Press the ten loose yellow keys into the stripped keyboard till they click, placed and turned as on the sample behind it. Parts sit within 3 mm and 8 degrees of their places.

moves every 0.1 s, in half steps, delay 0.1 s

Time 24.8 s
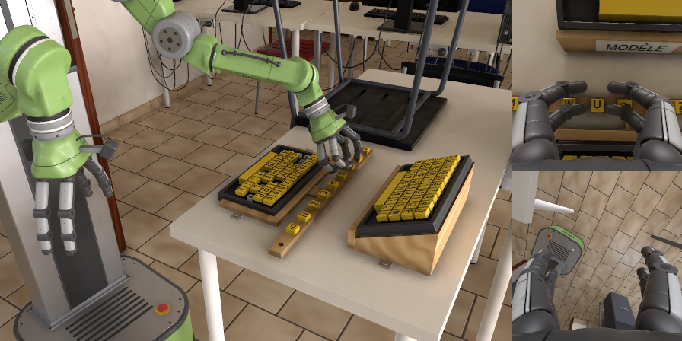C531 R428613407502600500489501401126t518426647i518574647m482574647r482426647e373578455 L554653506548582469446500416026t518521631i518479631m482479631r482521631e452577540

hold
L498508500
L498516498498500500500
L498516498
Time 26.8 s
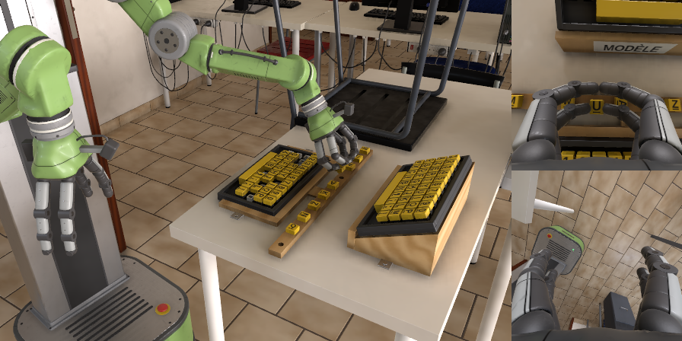C531 R428613407502600501489501401126t518426647i518574647m482574647r482426647e373578455 L550649505547582469446500416004t518512629i518492628m482484631r482517631e446579541

L408472482t500497499i500504498m500511494r500488494
L396484482t500494497i500508495m500515492r500485492
L394490481
L398502482t500498498i500504498
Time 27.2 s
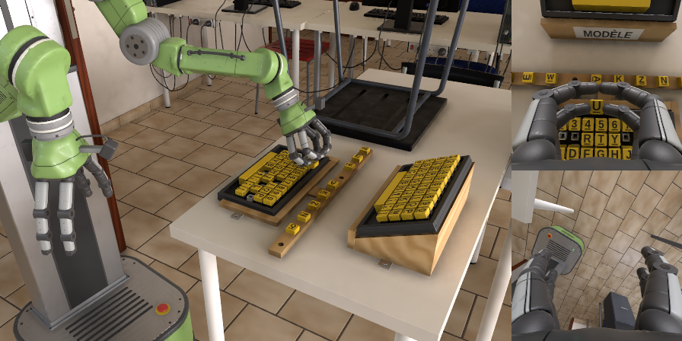C531 R428613407502600501489501401126t518426647i518574647m482574647r482426647e373578455 L530645501548582469446500416000t518509627i518496626m482484632r482517631e427582544

L406512483t500502501i500497502m500509495r500491496
L427520487t500505503i500494504m500505498r500495498
L450526492t500504502i500494503
L475520496t500500499i500500499m500509495r500490495
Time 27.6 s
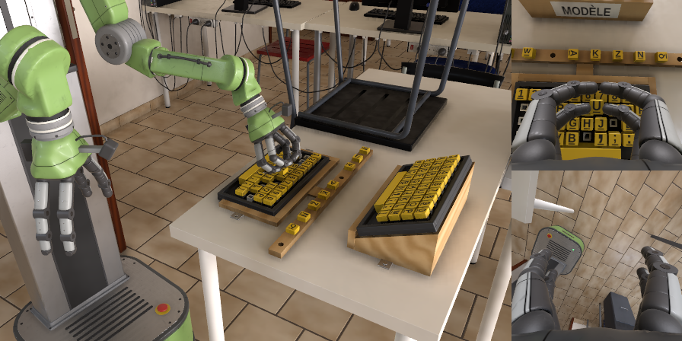C531 R428613407502600501489501401126t518426647i518574647m482574647r482426647e373578454 L514649498548582469446500416006t518513629i518491629m482484632r482517631e415582548

L489512498t500495497i500507495m500514492r500486492
Lm500515492r500485492
hold
L498498502i500502500
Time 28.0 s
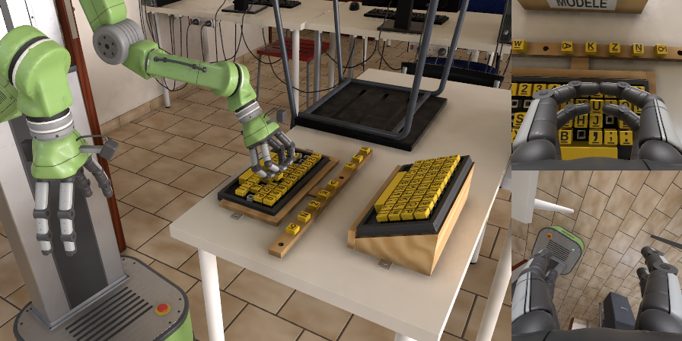C531 R428613407502600501489501401126t518426647i518574647m482574647r482426647e373578454 L513650498547582469446500416000t518509627i518496626m482484632r482516631e415582548

Lt500502501i500497502m500509495r500491495
Lt500505503i500494504m500505498r500495498
Lt500504502i500494503m500505497
L498502500t500498499i500503498m500512493r500487493
L498508500502498500500t500490493i500514490m500522486r500478486
